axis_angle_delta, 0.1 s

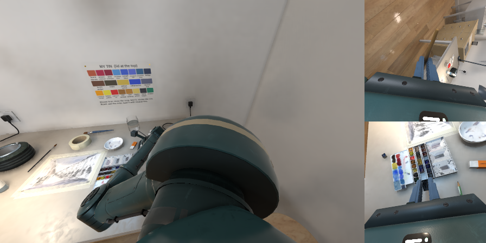R 403 -410 68, 63 29 -72, 40 -91 -1, 16. L 396 395 228, 71 -2 -70, 64 -39 66, 8. Base. Head -74 33. Camera 53 -86 566, 23 -81 -55, -96 -27 0

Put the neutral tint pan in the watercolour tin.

right position: -0.1 1.0 -0.3; rotation: 0.06 -0.15 0.99 2.4; gripper: 0.0
left position: 0.0 0.0 0.0; gripper: 0.0
base: 0.0 0.0 0.0
